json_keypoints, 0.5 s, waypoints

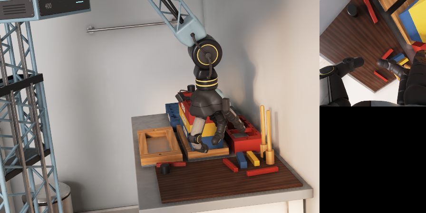R 695 -147 88, -4 10 -99, 33 94 9, 33, tips 0 -35 158, 30 120 161, 0 22 160, -30 125 157. Base. Camera 1041 -1423 537, -35 91 -24, 94 33 -9
{"arm": {"points": [699.1, -159.6, 206.8, 686.1, -172.0, 85.2, 703.5, -122.1, 89.9], "thumb": [0.0, -34.6, 158.3], "index": [30.3, 120.0, 161.2], "middle": [0.0, 21.7, 160.0], "ring": [-30.3, 124.6, 157.1]}, "base": [0.0, 0.0, 0.000]}

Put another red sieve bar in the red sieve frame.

{"arm": {"points": [781.8, -152.2, 199.2, 781.6, -159.5, 77.7, 769.0, -121.0, 82.2], "thumb": [0.0, -24.6, 158.0], "index": [30.3, 124.7, 156.6], "middle": [0.0, 19.7, 159.7], "ring": [-30.3, 124.7, 157.4]}, "base": [0.1, 0.0, 0.000]}
